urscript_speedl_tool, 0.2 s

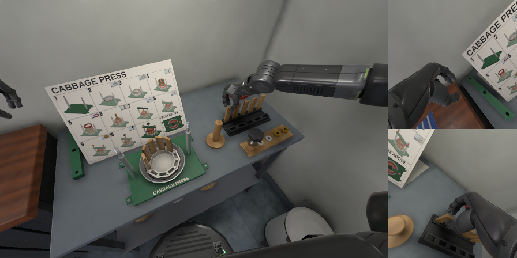R 155 462 495, 0 100 0, -43 0 90, 19, tips 15 30 124, 24 64 126, 7 64 125, -10 41 66, -21 39 60. L -518 320 324, 0 100 0, 23 0 -97, 29, tips 15 -25 124, 23 -69 125, 6 -69 125, -10 -40 66, -21 -39 60. Base. Head -9 49. Camera 576, 1 78 62, 100 -1 0

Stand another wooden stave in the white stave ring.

speedl(in_tool([-0.003, 0.004, 0.028, 0.00, 0.00, 0.00]), a=5) # right
rq_move(230) # right
set_thumb([0.000, 0.025, 0.000]) # right
set_index([0.000, -0.035, -0.005]) # right
set_middle([0.000, -0.027, 0.000]) # right
set_ring([0.000, 0.000, 0.000]) # right
set_little([0.000, 0.000, 0.000]) # right
speedl(in_tool([0.000, 0.000, 0.000, 0.00, 0.00, 0.00]), a=5) # left
rq_move(178) # left
set_thumb([0.000, 0.000, 0.000]) # left
set_index([0.000, 0.000, 0.000]) # left
set_middle([0.000, 0.000, 0.000]) # left
set_ring([0.000, 0.000, 0.000]) # left
set_little([0.000, 0.000, 0.000]) # left
set_base([0.000, 0.000, 0.00])
set_head([0.00, 0.00])
